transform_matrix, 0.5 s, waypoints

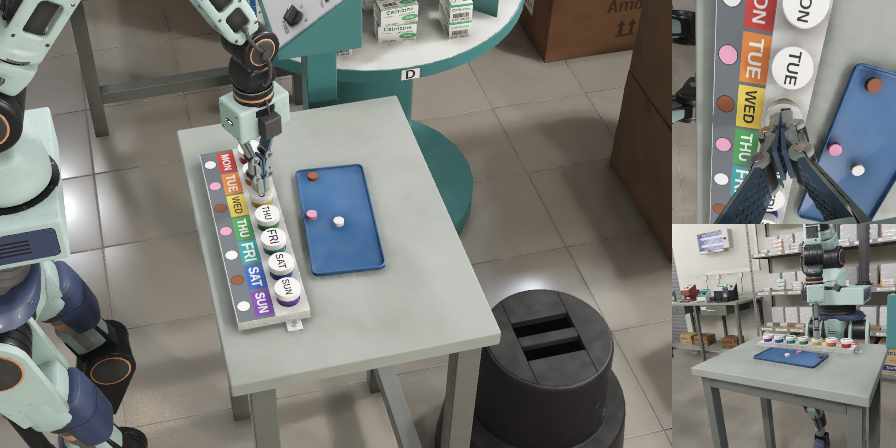R 414 50 64, -1 -1 -100, 91 41 -1, 0. Camera 226 -1313 1329, 16 69 -71, 97 -24 -1
matrix: -0.409 0.913 -0.009 0.414 0.913 0.409 -0.007 0.050 -0.003 -0.011 -1.000 0.064; gripper: 0.000

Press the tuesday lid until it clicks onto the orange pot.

matrix: -0.409 0.913 -0.008 0.414 0.913 0.409 -0.008 0.105 -0.004 -0.010 -1.000 0.065
